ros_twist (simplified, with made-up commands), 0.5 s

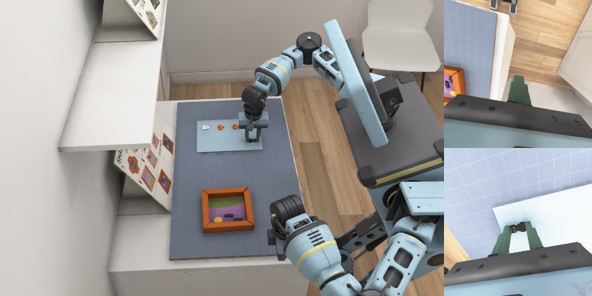R 443 -353 32, 1 0 -100, 100 -1 1, 31. L 412 255 134, 1 0 -100, 0 100 0, 0. Base. Camera 580 979 1279, -1 -72 -70, -100 3 -2

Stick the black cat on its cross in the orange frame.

right_twist: {linear: {x: 0.023, y: 0.049, z: 0.066}, angular: {x: 0.00, y: 0.00, z: -0.21}}
right_gripper: {position: 0.027}
left_twist: {linear: {x: 0.000, y: 0.000, z: 0.000}, angular: {x: 0.00, y: 0.00, z: 0.00}}
left_gripper: {position: 0.000}
cmd_vel: {linear: {x: 0.000, y: 0.000}, angular: {z: 0.000}}
